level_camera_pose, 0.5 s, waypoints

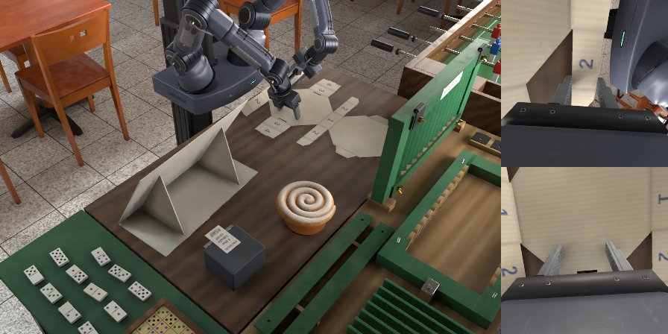R 141 1029 1418, 25 93 28, 75 0 -66, 70. L 178 1019 1651, -44 82 37, -62 -57 54, 42. Base. Camera 1046, 0 68 74, 100 0 0
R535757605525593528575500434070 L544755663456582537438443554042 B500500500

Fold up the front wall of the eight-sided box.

R535759605525593528575500434070 L544755663463588532434452557057
